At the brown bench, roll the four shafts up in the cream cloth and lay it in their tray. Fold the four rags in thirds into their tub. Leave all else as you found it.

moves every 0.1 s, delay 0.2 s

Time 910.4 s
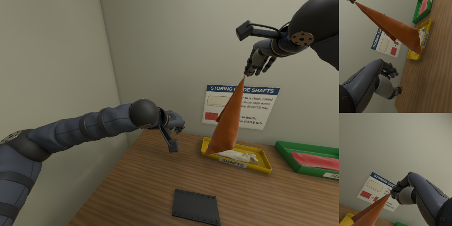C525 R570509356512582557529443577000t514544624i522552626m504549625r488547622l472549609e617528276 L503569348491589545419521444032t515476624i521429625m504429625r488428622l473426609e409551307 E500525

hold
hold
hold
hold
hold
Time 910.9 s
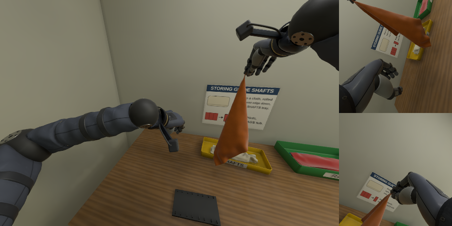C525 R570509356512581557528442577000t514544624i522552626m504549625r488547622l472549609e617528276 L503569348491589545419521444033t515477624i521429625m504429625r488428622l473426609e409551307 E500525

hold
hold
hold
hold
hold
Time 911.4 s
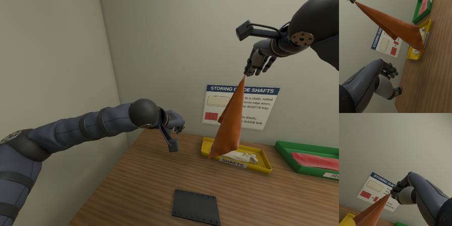C525 R570509356512581557528442577000t514544624i522552626m504549625r488547622l472549609e617528276 L503569348491589545420520444034t515477624i521429625m504429625r488428622l473426609e409551307 E500525

hold
hold
hold
hold
hold
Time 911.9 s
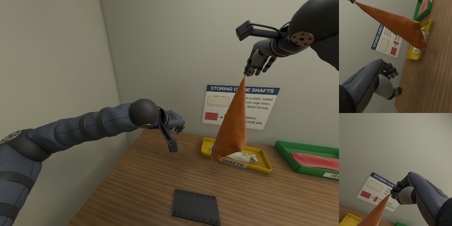C525 R570509356512581557528442577000t514544624i522552626m504549625r488547622l472549609e617528276 L503569348491589545420520444034t515477624i521429625m504429625r488428622l473426609e409551307 E500525

hold
hold
hold
hold
hold
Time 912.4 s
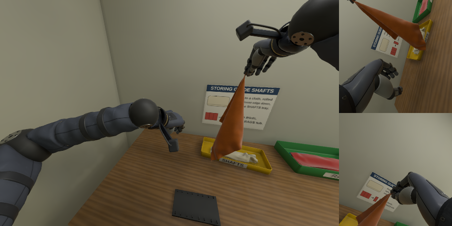C525 R570509356512581557528442577000t514544624i522552626m504549625r488547622l472549609e617528276 L503569348491589545420520444034t515477624i521429625m504429625r488428622l473426609e409551307 E500525

hold
hold
hold
hold
hold
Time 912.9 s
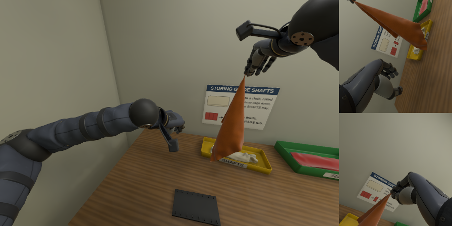C525 R570509356512581557528442577000t514544624i522552626m504549625r488547622l472549609e617528276 L503569348491589545420520444034t515477624i521429625m504429625r488428622l473426609e409551307 E500525

hold
hold
hold
hold
hold
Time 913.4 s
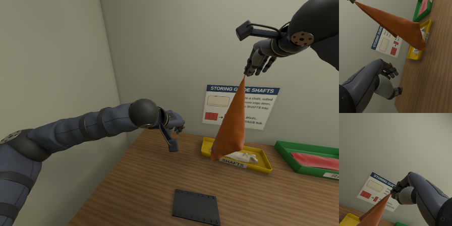C525 R570509356512581557529442577000t514544624i522552626m504549625r488547622l472549609e617528276 L503569348491589545420520444034t515477624i521429625m504429625r488428622l473426609e409551307 E500525

hold
hold
hold
hold
hold
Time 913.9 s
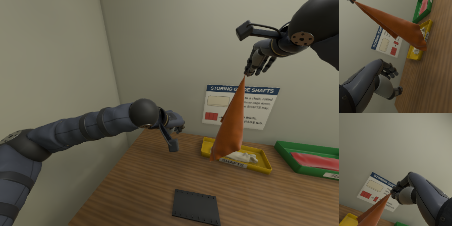C525 R570509356512581557528442577000t514544624i522552626m504549625r488547622l472549609e617528276 L503569348491589545420520444034t515477624i521429625m504429625r488428622l473426609e409551307 E500525

hold
hold
hold
hold
hold
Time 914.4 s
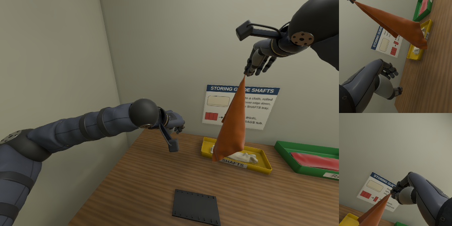C525 R570509356512581557528442577000t514544624i522552626m504549625r488547622l472549609e617528276 L503569348491589545420520444034t515477624i521429625m504429625r488428622l473426609e409551307 E500525

hold
hold
hold
hold
hold
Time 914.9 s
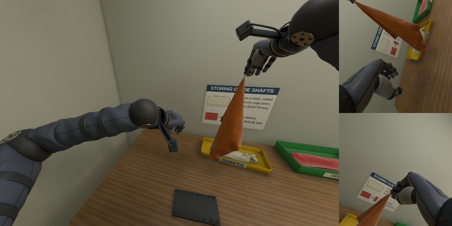C525 R570509356512581557528442577000t514544624i522552626m504549625r488547622l472549609e617528276 L503569348491589545420520444034t515477624i521429625m504429625r488428622l473426609e409551307 E500525

hold
hold
hold
hold
hold
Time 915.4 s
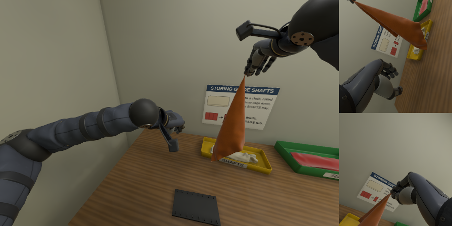C525 R570509356512581557528442577000t514544624i522552626m504549625r488547622l472549609e617528276 L503569348491589545420520444034t515477624i521429625m504429625r488428622l473426609e409551307 E500525

hold
hold
hold
hold
hold
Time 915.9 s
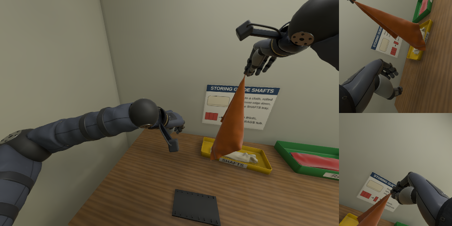C525 R570509356512581557528442577000t514544624i522552626m504549625r488547622l472549609e617528276 L503569348491589545420520444034t515477624i521429625m504429625r488428622l473426609e409551307 E500525

hold
hold
hold
hold
hold
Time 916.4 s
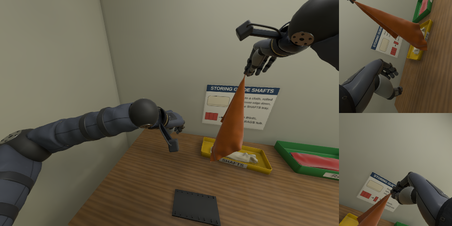C525 R570509356512581557528442577000t514544624i522552626m504549625r488547622l472549609e617528276 L503569348491589545420520444034t515477624i521429625m504429625r488428622l473426609e409551307 E500525

hold
hold
hold
hold
hold
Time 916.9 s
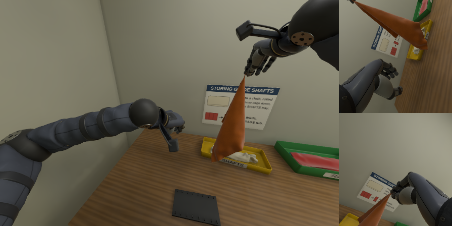C525 R570509356512581557528442577000t514544624i522552626m504549625r488547622l472549609e617528276 L503569348491589545420520444034t515477624i521429625m504429625r488428622l473426609e409551307 E500525

hold
hold
hold
hold
hold
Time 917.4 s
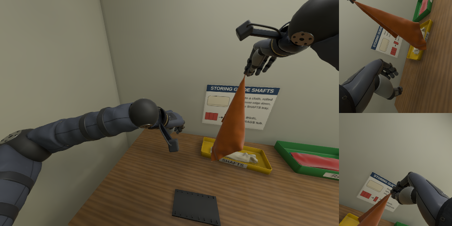C525 R570509356512581557528442577000t514544624i522552626m504549625r488547622l472549609e617528276 L503569348491589545420520444034t515477624i521429625m504429625r488428622l473426609e409551307 E500525

hold
hold
hold
hold
hold
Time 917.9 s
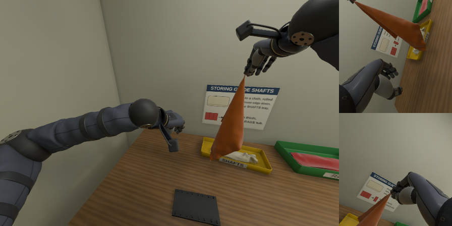C525 R570509356512581557528442577000t514544624i522552626m504549625r488547622l472549609e617528276 L503569348491589545420520444034t515477624i521429625m504429625r488428622l473426609e409551307 E500525

hold
L503498507495499495500
L505497513491497491500
L507496516489497490500
L507496516488497490500e506503503
L507496516488496490500e507501503
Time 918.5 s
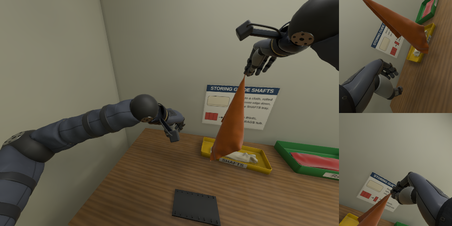C525 R570509356512581557528442577000t514544624i522552626m504549625r488547622l472549609e617528276 L505568352499594535423522440034t515477624i521429625m504429625r488428622l473426609e411552308 E500525

L506496515489496490500
L507497515489497490500
L506497516489497490500
R500500500 L507497516489497490500
L508498515489496490500
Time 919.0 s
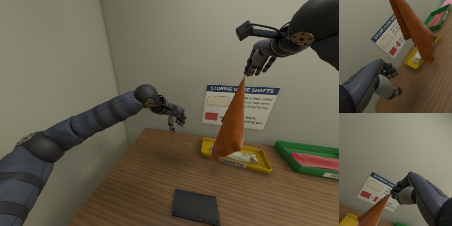C525 R570509356512581557529442577000t514544624i522552626m504549625r488547622l472549609e617528276 L509567359515598514431521430034t515477624i521429625m504429625r488428622l473426609e415555310 E500525

L509498515488496490500
L510498514488497489500
L511498514490497488500
L512499513491496487500
L513500512491496486500
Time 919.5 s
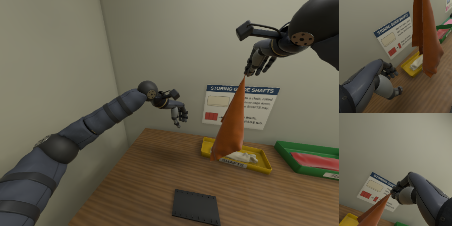C525 R570509356512581557529442577000t514544624i522552626m504549625r488547622l472549609e617528276 L515565367534594495440518422034t515477624i521429625m504429625r488428622l473426609e422558312 E500525

L514500512491497486500
L516500511491497486500
L517500511491497486500
L517500511491497486500
L517501511491497486500
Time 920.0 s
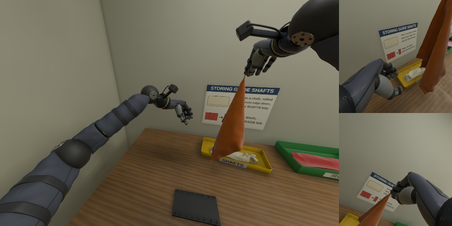C525 R570509356512581557529442577000t514544624i522552626m504549625r488547622l472549609e617528276 L523565372555582483448518416034t515477624i521429625m504429625r488428622l473426609e427564313 E500525

L517501510491496487500
L518501509490496486500
L519501508490497486500
L520503506491497486500
L522503504493497487500e513512498
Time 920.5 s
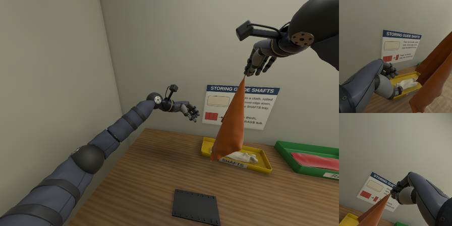C525 R570509356512581557529442577000t514544624i522552626m504549625r488547622l472549609e617528276 L535564377576559473458513410034t515477624i521429625m504429625r488428622l473426609e438572314 E500525

L523503502494497487500
L524503500494497487500
L526504498494497487500
L527504498495498487500
L526504497495498488500e517512496
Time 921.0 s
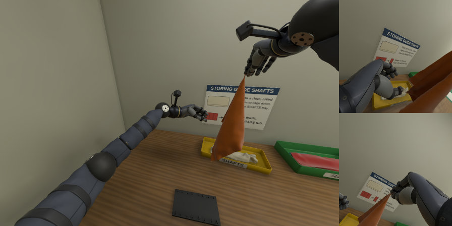C525 R570509356512581557528442577000t514544624i522552626m504549625r488547622l472549609e617528276 L548565378589536471465511407034t515477624i521429625m504429625r488428622l473426609e446579313 E500525

L516503498497498493500e509506498
L505501499499499497500e502502499
hold
hold
hold
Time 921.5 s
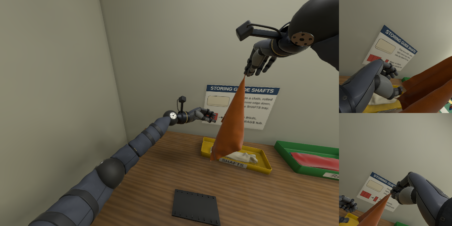C525 R570509356512581557528442577000t514544624i522552626m504549625r488547622l472549609e617528276 L555566377593524472469511406034t515477624i521429625m504429625r488428622l473426609e451583312 E500525

hold
L501500500
L501500500
hold
hold
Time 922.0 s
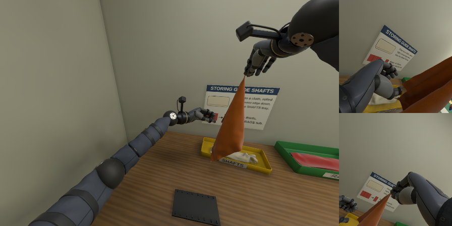C525 R570510356512581557528442577000t514544624i522552626m504549625r488547622l472549609e617528276 L555567377593524472469511406034t515477624i521429625m504429625r488428622l473426609e451583312 E500525

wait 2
L501500499
L509503497e503497501
L519506494e507495500
L523507492e509494500
L522506492e510494500
L513504496e507496500
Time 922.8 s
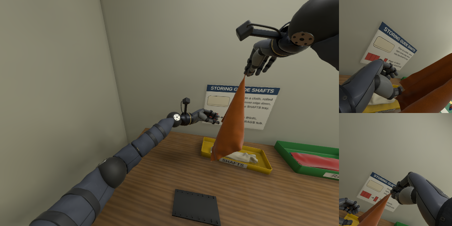C525 R570509356512581557528442577000t514544624i522552626m504549625r488547622l472549609e617528276 L562568375593524472468511406034t515477624i521429625m504429625r488428622l473426609e454581312 E500525

hold
hold
L499500500t500496500i500503500m500504500r500504500l500505500
Lt500495500i500504500r500505500
Li500504500m500504500r500505500l500505500
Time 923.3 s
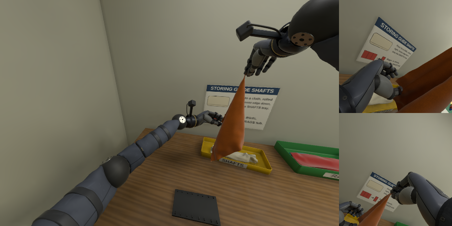C525 R570509356512581557528442577000t514544624i522552626m504549625r488547622l472549609e617528276 L565570374593524472468511406032t515477625i521429625m504429625r488429622l473427609e456580312 E500525

Lt499500500i500501500m500501500
Lt500496499i500501500m500501500
Lt500499500i500502500m500502500
Lt500496499m500501500
Lt501491498i500504499m500502499
Lt500499500i501500500m500500501r500505500l500505500
Lt500497500i500502500m500501500
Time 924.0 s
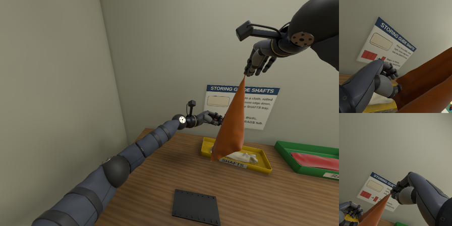C525 R570509356512581557528442577000t514544624i522552626m504549625r488547622l472549609e617528276 L565570374593524472468511406021t515470624i521434625m504434625r488434622l473432609e456580312 E500525

Lt499500502i500502501m500504501r500505500
Lt500499501i500503501m500505500l500502500
Li500504500m500504500
Lt500495498i500504499m500502499
Lt500496500i500505500m500504500r500505500l500503500
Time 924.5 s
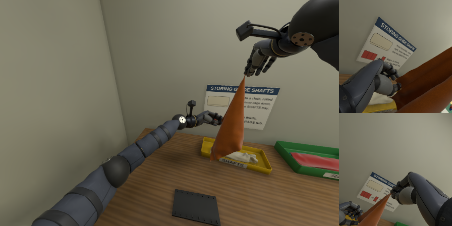C525 R570509356512581557528442577000t514544624i522552626m504549625r488547622l472549609e617528276 L565570374593524472469511406013t515466625i521438626m504439625r488439622l473437609e456580312 E500525

Lt500496500i500504500m500505500l500504500
Li500504500r500506500l500504500
Lt500496500i500506500m500505500r500506500l500504500
Lt500496500m500505500l500504500
Lt500496500i500506500m500505500r500506500l500504500
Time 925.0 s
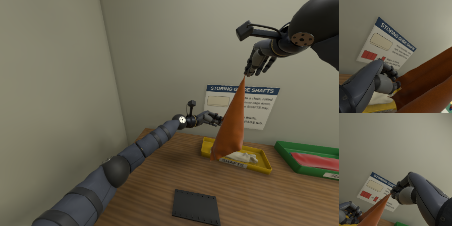C525 R570509356512581557528442577000t514544624i522552626m504549625r488547622l472549609e617528276 L565570374593524472469511406003t515462624i521444625m504444625r488445622l472441609e456580312 E500525

Lt500494500i500507499m500505500r500505500l500504500
Lm500505500l500504500
Lt500493499l500505500
Lt501491497i499506498m500502499
Lt501485495i498509497m500503498
